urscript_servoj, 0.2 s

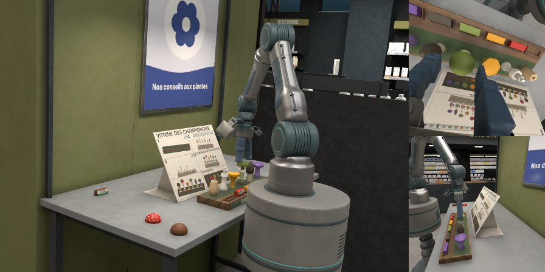R joints 48 27 116 6 41 -46, 355 -334 147, 1 9 -100, 11 99 9, 68. Torso joints 263. Base. Camera -337 1403 569, 44 -88 -17, -89 -46 7
servoj([0.8344, 0.4772, 2.0187, 0.1035, 0.7101, -0.8054])
rq_move(63)
set_torso([0.263])
set_base([0.000, 0.000, 0.0000])

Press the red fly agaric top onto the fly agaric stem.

servoj([0.7904, 0.4164, 2.0566, 0.1047, 0.7318, -0.7614])
set_base([0.000, 0.000, -0.0001])
